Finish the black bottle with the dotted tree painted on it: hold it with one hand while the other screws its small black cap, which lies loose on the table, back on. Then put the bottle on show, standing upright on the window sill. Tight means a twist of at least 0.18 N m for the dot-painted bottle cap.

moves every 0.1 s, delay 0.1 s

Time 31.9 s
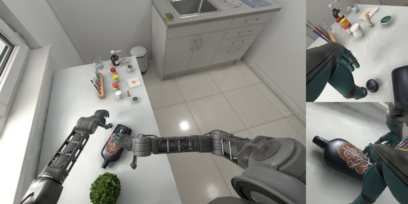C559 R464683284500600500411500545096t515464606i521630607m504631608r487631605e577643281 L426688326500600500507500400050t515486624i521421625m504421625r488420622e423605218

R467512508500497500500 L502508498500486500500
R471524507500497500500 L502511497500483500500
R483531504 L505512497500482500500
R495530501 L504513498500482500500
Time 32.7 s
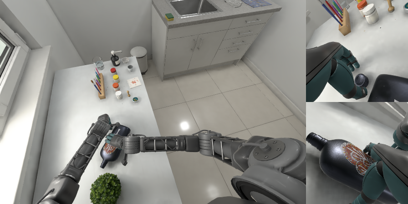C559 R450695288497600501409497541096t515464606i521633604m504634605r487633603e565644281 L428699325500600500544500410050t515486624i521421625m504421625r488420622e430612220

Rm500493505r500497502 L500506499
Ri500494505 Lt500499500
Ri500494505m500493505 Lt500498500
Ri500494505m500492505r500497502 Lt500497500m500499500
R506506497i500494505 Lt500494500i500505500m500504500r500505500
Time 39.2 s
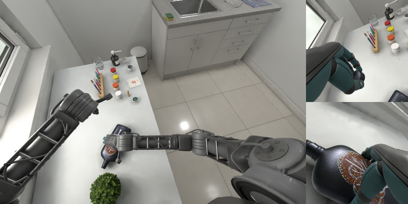C559 R443697288500600500407500537096t515479618i521616618m504612623r487611619e557643281 L434626314500600500566500425018t515469624i523437625m502435625r488441622e409583213

Rt500503502
Rt500506503
Li490524488
Lt508467484i490519491m501523490
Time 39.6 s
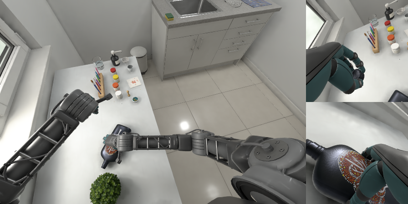C559 R443697288500600500407500537096t515483621i521616618m504614621r487613618e557643281 L434626314500600500566500425014t513466623i530443623m503430626r488441622e409583213

Rt501515503i500492503m500495501r500497501 Lm502526488
Rt501532505i499482506m500489502r500495502 Lt511466483i494517492m503530486r500502499
R500498500t501545502i499475506m500484502r500492502 Lt500470483i497506497m502527488r501504500
R500487500t501542502i499476506r500492502 L502500496t503474485i497511496m500500503r501506498
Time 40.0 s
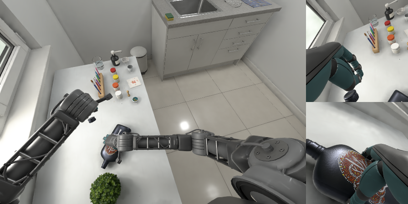C559 R443697288500600500407500537096t515488622i521614619m504613621r487613618e557643281 L434626314500600500566500425000t516453619i523450621m504454616r487442621e409583213

R500473500499501501500 L504499493500499500500i497514494r501506498
R500463501497502503500t500541502m500485502 L505499492500498500500t500509506i499497503m500493508r500505500
R501472501497501503500t499541502r501494502 L504500495t499512508i496497503r499502501
Lt500511507i497500502m500497505r499501501
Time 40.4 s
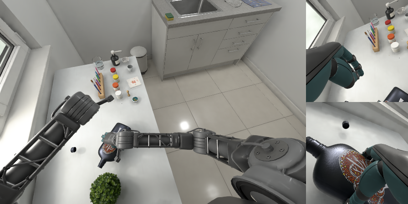C559 R444686288498600497408499538096t517488622i520613619m504612622r487611619e558643282 L436626311500600500567500426000t515448619i523445625m504451622r488448621e408584212

Rt498541502i501478506 L500500500t500508505i498505500m500499503
Lt500505502i499505498m500498501
Li499505498m499498501
Rt497542501r501493502
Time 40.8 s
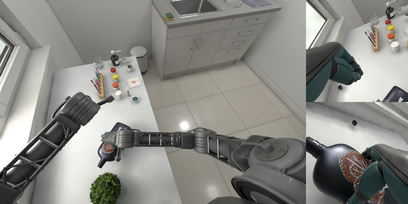C559 R444686288497600496408499538096t516488622i521613619m504612622r487612619e559643283 L436626311500600500567500426000t515449622i522444626m504451624r487449621e408584212

R500498500 Lt500509502i500499501m499500500
Lt499522505i500483503m501506490r501507494
Lt497545505i499465502m502510471r503516477
Lt496553501i496461498m502505460r503515457
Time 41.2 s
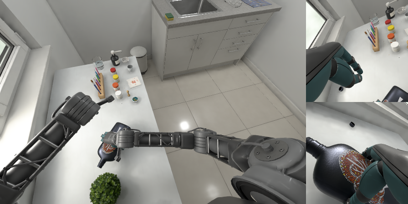C559 R444686288497600496408499538096t516489622i521614619m504613622r487612619e559643283 L436626311500600500567500426002t515462625i522435629m504456617r488453617e408584212

Lt500538498i496468495m501499467r501504456
Rt497541501m501484502 Lt502521497i495480495m500496483
Lt502511497
Li498496498m500498496r500498497
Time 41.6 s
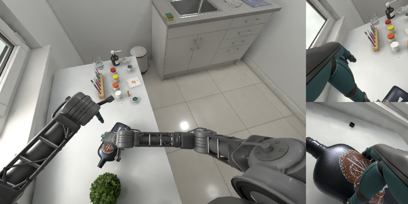C559 R444686288497600496408499538096t515489622i521614619m504613622r488612619e559643283 L436626311500600500567500426066t514509624i517397625m506458578r490462569e408584212

Lr500498497
Lt501501500
Lt501496502i499502501
R502494500498501502500 L494504500499501502500t500482502i499512500
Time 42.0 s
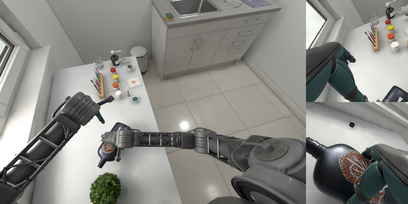C559 R444686288497600496408499538096t515489622i521614619m504613622r488612619e559643283 L436626311500600500567500426071t515513623i516398625m506456575r490460566e408584212

R505489500494502505500t497540501r500491503 L486509499498504504500t500483501
R508485500490504508500 L478514498497506505500t500488500i500510499
R509483500488505510500 L472518497496507507500t500490500i500511500
R510481500487505511500 L469521497496508508500t500497500i500503500
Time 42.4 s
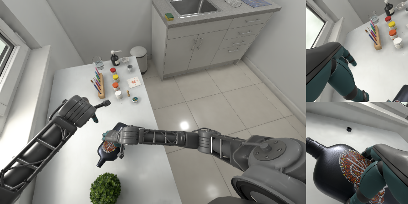C559 R446681287488598485410495543096t514489622i521614619m504613622r488612619e563643283 L429630310494600497562501422046t515495624i515412625m506456575r490460566e407584210

R511480500487505511500 L468522497496509508500t501484499i501514499m500500498r500500499
R511480500486505511500 L467522497495509509500t500496500i500505500m500500499r500500501
R511480499486505511500 L466522496495509509500t500497500i500505500r500500501e495499492
R511480499486505511500 L466522496496509509500t500495500i500507500r500500499
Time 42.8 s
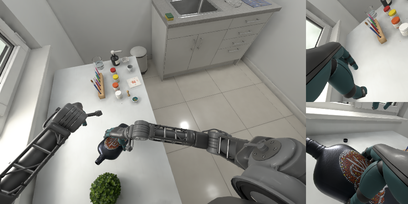C559 R450673286470589467414490551096t514489622i521614619m504613622r487613619e574643281 L414640308480598491551502414030t515485624i515423625m506456573r490460566e405586206

R511481499486505511500 L466522497496509509500t501479496i502522496m500500498r500500497
R511484500487505511500 L467523497495509509500t500499500i500499500m500500501r500500499
R511486500487505511500 L467522497496509509500r500500501
R510491499486505511500t500539502m500483503r501490503 L467523496496508509500
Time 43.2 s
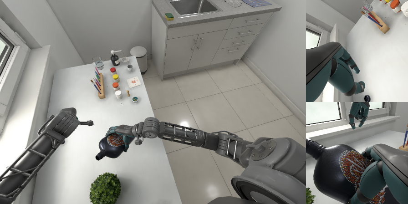C559 R454665285453574452421488560096t513489622i521614619m504613622r487613619e584643278 L399649307466593488538502407017t515476623i516431624m506456573r490460565e403586203

R510496498486505511500 L468525495496508509500
R511501498486505511500 L469527494497509509500e499504495
R511504498486505511500 L470527494497509509500i500499500
R510506498487505511500 L473526495498508509500
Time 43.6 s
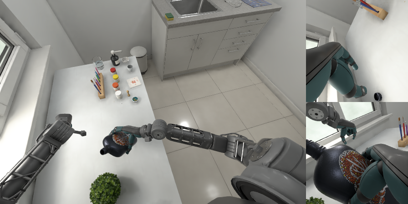C559 R458663284438553443428489568096t513488622i521613619m504612622r487612619e593641275 L384661304452587489525501403029t515483624i515423625m506456574r490460566e403589201

R509505499488505510500 L477525495498507508500
R508505500489505509500t502540502r500490503e511492507 L479524494498507507500
R507504499490504508500e506501490 L481522495499506507500
R506505498490503507500e501510469 L482522494500506507500
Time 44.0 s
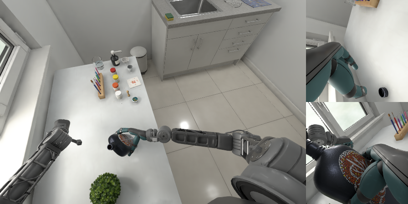C559 R462665283427533440434491575096t512488622i521613619m504612622r487612619e599638278 L374671302441580492514500401029t515484624i515423625m506456574r490460566e404593199

R506505497489503507500e496515453 L483522494500506506500
R507505497488504509500e492515445 L481525494499506507500
R508505497488505510500t503540502e489511447 L480526494499506508500
R508504497489505509500e489506457 L482523494500506507500
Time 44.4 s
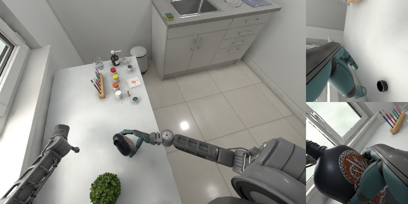C559 R465666282421513440440497580096t513488622i521613619m503612622r487612619e598643259 L366682300432574497505500400029t515484624i515423625m506456574r490460566e406598199

R506503498492503507500e491503471 L486518496500505505500
R503501499496501504500e495502487 L493510498
hold
hold
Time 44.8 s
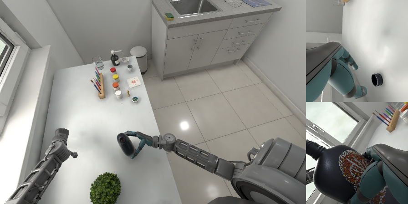C559 R467667282418500443443500582096t513488622i520613619m503612622r487612619e594645246 L361688298428569501499500400029t515484624i515423625m506456574r490460566e408603200

hold
Rt503539502m500484502
hold
L499499501
L499499501
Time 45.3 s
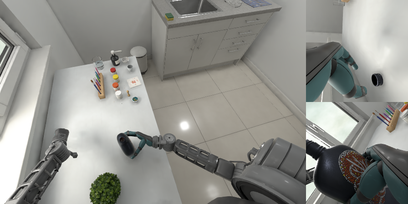C559 R467667282418500443443500582096t514488622i520613619m503612622r487612619e594645246 L361688298428569500499500400029t515484624i515423625m506456574r490460566e408603200

hold
hold
L497508500500500504500
L494517499500500508500
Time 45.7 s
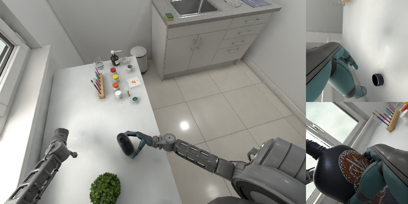C559 R467667282418500443443500582096t514488622i520613619m503612622r487612619e594645246 L360688298428569501499500400029t515484624i515423625m506456574r490460566e408603200

L494523499500500509500
L494524499500500508500
L497521499500500505500
L499515499500500503500
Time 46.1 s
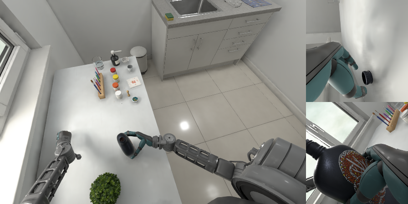C559 R467667282418500443443500582096t514488622i520613619m503612622r487612619e594645246 L357697297420560500500500400029t515484624i515423625m506456574r490460566e416611204

L499508500
hold
hold
L500500500
hold
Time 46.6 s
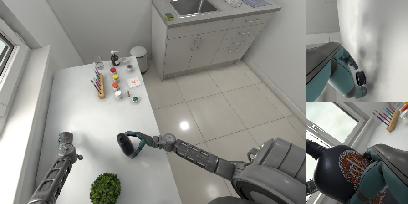C559 R467667282418500443443500582096t514488622i520613619m503612622r487612619e594645246 L357700297419559500500500400029t515484624i515423625m506456574r490460566e420614207

hold
hold
L500500500
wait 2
L500501501t500495500i500504500
L499502501
Lt500495500i500504500
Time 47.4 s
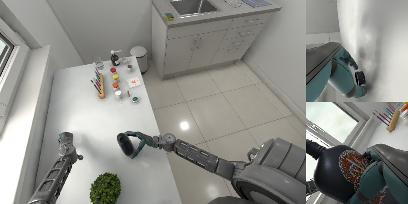C559 R467667282418500443443500582096t514488622i520613619m503612622r487612619e594645246 L357701297419559500500500400026t515482624i515425625m506456574r490460566e420614207

Rt501538502m501483502r501489503 Lt500496500i500504500
L500500500t500496500i500504500
Lt500496500i500504500
Lt500496500i500504500
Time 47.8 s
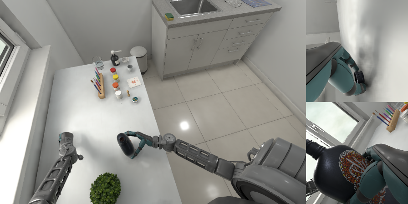C559 R467667282418500443443500582096t514488622i520613619m503612622r487612619e594645246 L357701297419559500500500400019t515477625i515429625m506456574r490460566e421615207

Lt500495500i499504500
Lt500495500i499504500
Lt500499500i499500500
Lt501496499i501505499m500500499
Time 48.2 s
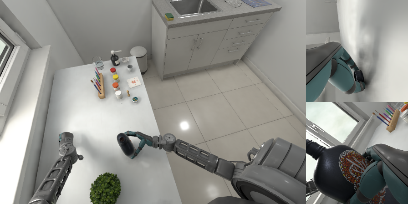C559 R467667282418500443443500582096t514488622i520613619m503612622r487612619e594645246 L357701297419559500500500400014t515473625i514431626m506456574r490460566e421615207

Lt501492498i502509498m500500497r500500497
Lt501489497i502512497
Lm500500497r500500497
Lt501488497i501512497m500500497r500500497
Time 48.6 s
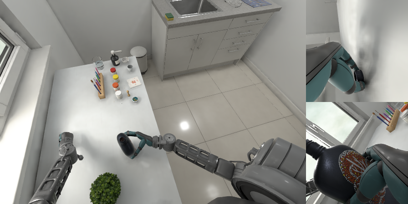C559 R467667282418500443443500582096t514488622i520613619m503612622r487612619e594645246 L357701297419559500500500400012t515472624i515433625m506456572r490460563e421615207

L500499500500500499500m500500497
L499493500500500495500m500500497r500500497
L499486500501499491500
L502486499502497487500m500500497r500499497
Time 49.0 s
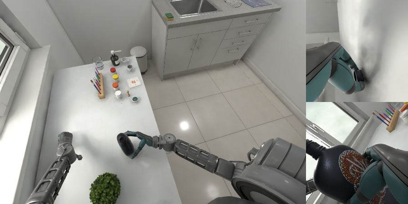C559 R467667282418500443443500582096t514488622i520613619m503612622r487612619e594645246 L357699297422563500500500400012t515472624i515433625m506456568r490460560e419613206

L507490498502494485500e484483492
L512494497503492484500m500500497r500499498
L513497496504492484500
L512498495503491484500m500499498r500499499
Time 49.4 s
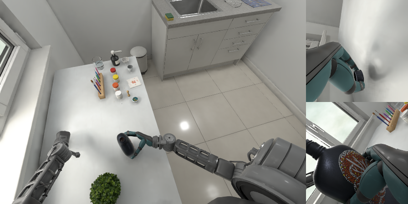C559 R467667282418500443443500582096t514488622i520613619m503612622r487612619e594645246 L362696296438578497510503401012t515472624i515433625m507456565r490458557e412607202

L512497495503491484500
Rt500538502 L512497496504491484500
L511497495504491485500
L512497495503491485500
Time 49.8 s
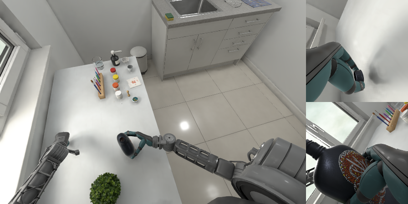C559 R467667282418500443443500582096t514488622i520613619m503612622r487612619e594645246 L368695294459591494524505403013t515472624i515433625m506455563r490458557e408605198

L512498495503491484500
L512498496504491484500
L511499495504491484500e495496492
L510500494504492484500e495496492
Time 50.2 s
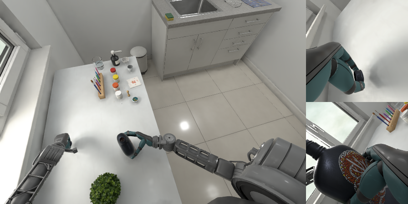C559 R467667282418500443443500582096t514488622i520613619m503612622r487612619e594645246 L374695291482598495538502408013t515472624i515433625m506455563r490458557e406603194

L508499496506494484500
L506501495507495484500
L506501495508496484500
L505501496509497484500
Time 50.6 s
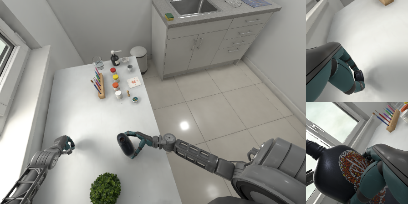C559 R467667282418500443443500582096t514488622i520613619m503612622r487612619e594645246 L379695289510599505547500412013t515472624i515433625m506455563r490458557e404603188

L504501497509497484500
L504502496509496484500
L505502496509496484500
L503505496509497485500
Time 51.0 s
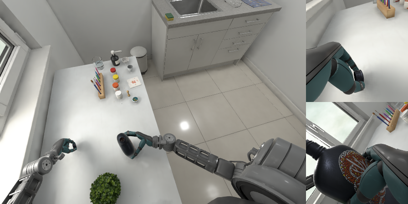C559 R467667282418500443443500582096t514488622i520613619m503612622r487612619e594645246 L381695288529594518551500414013t515472624i515433625m506455563r490458557e404606185

L501507498509498485500t500489497m500500499r500499499
L501508499508499487500
L500507499507500490500t500491498i502509498
L499504499t500497499i500503499m500500501r500501500
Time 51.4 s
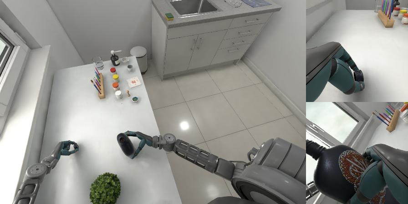C559 R467667282418500443443500582096t513488622i520613619m503612622r487612619e594645246 L383698288547583530554499416013t514472624i515433625m507455562r490457556e410616183

L500502500502500499500t501501500i500499500m500500501r500501501
Lt501503500i500497500
Rt501537502m501482502 L500500500500500500500t500505500i500495500
Lt500508500i500493500m500501505r500501504
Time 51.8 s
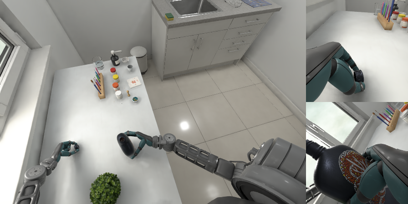C559 R467667282418500443443500582096t514488622i520613619m503612622r487612619e594645246 L383699288549581532554500416017t515474624i515431625m507455563r490458556e412619184

Lt500506500i500496500m500502507r500501505
Lm500501507r500501505
L500500501499500501500m500500506r500501505
L500499501497500504500r500501504
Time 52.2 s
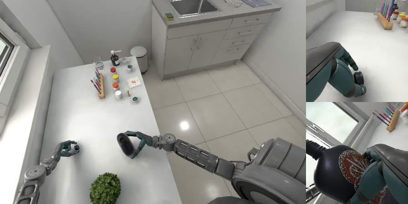C559 R467667282418500443443500582096t514488622i520613619m503612622r487612619e594645246 L383699287549581532554500416025t515481624i515426625m507457571r490459562e412619184

L501499502495500508500r500501503
L501499502492500511500m500500501r500500502e486480498
L502499502491500514500
L502499502491500514500
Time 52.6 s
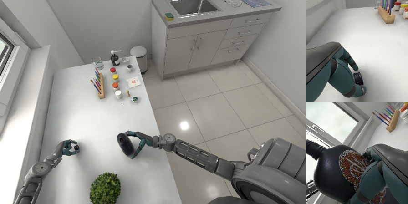C559 R467667282418500443443500582096t514488622i520613619m503612622r487612619e594645246 L383699288538589524554500416025t515481624i515426625m507457574r490460566e409614183

L503499501492500513500
L503499501491500513500e491474514
L502500501491500514500
L502499502491500514500
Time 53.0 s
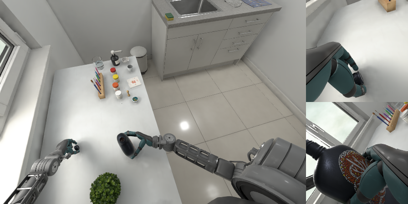C559 R467667282418500443443500582096t514488622i520613619m503612622r487612619e594645246 L383699288518598511553500415025t515481624i515426625m507457574r490460566e403602188

L502500502490499515500
L502500503490499516500
L503500503490500516500e505500514
L502500502490500516500
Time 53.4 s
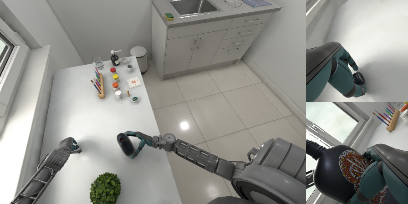C559 R467667282418500443443500582096t514488622i520613619m503612622r487612619e594645246 L383699288496600497554500416025t515481624i515426625m507457574r490460566e404602191

L502500503490500516500
L503501502490500516500
L503501502490500516500
L503501502490500516500
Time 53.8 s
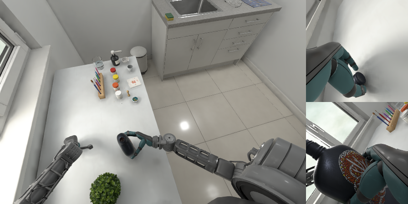C559 R467667282418500443443500582096t514488622i520613619m503612622r487612619e594645246 L384699288472594483554500416025t515481624i515426625m507457574r490460566e407603198

L503501502490500515500
Rt502536503r501488503 L503502502490500515500e517503523
L502502502490500516500
L502502502490500516500
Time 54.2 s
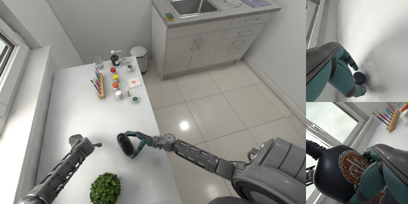C559 R467668282418500443443500582096t514488622i520613619m503612622r487611619e594645246 L384699289451582469553500415025t515481624i515426625m507457574r490460566e414605207

L503503501490500515500
Rr501490503 L502502501491500514500
L502502501492500512500
L501501501494500509500
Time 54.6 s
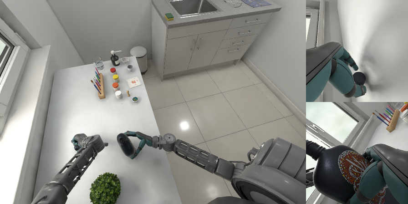C559 R467668282418500443443500582096t514487622i520612619m503611622r487611619e594645246 L384700289435564459553500415025t515481624i515426625m507457574r490460566e424609216

hold
hold
hold
hold
